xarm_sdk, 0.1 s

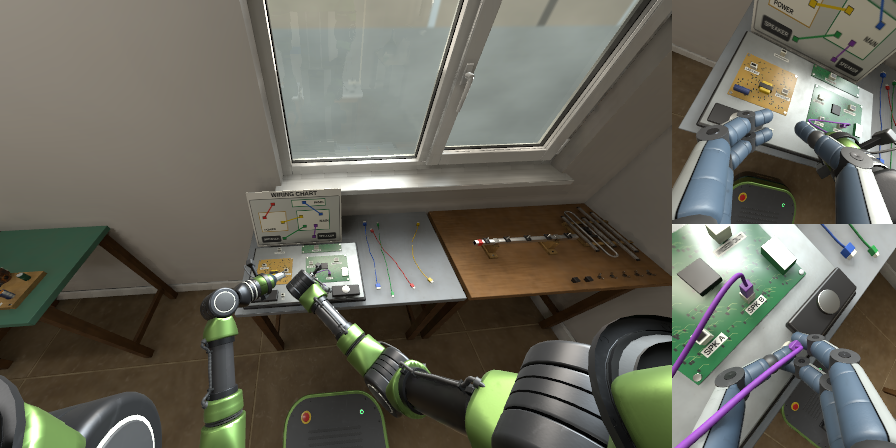R 526 13 810, 15 -50 -85, -67 -68 28, 0, tips 0 3 139, 12 17 150, -12 -2 142. L 512 191 955, 62 -5 -78, 21 -95 23, 23, tips 0 20 145, 12 -20 147, -12 -20 147. Base. Camera 111 -5 1668, 67 -5 -74, -7 -100 0
right.set_servo_cartesian([525.6, 12.7, 810.3, 161.6, -26.4, -36.1])
right.set_gripper_position(0)
right.move_thumb(0.0, 2.5, 139.0)
right.move_index(11.5, 16.7, 150.0)
right.move_middle(-11.5, -2.0, 141.6)
left.set_servo_cartesian([511.8, 190.9, 954.9, 163.4, -35.2, 22.5])
left.set_gripper_position(158)
left.move_thumb(0.0, 20.4, 145.0)
left.move_index(11.5, -20.4, 147.0)
left.move_middle(-11.5, -19.7, 146.6)
base.move(0.0, 0.0, 0.0)

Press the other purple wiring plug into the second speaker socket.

right.set_servo_cartesian([525.3, 12.4, 807.6, 161.6, -26.3, -36.1])
right.move_thumb(0.0, 19.5, 128.3)
right.move_index(11.5, -17.6, 132.5)
right.move_middle(-11.5, -13.9, 134.1)
left.set_servo_cartesian([512.1, 191.0, 954.6, 163.4, -35.2, 22.5])
left.set_gripper_position(157)
left.move_thumb(0.0, 20.5, 145.0)
left.move_index(11.5, -20.8, 147.2)
left.move_middle(-11.5, -19.8, 146.5)
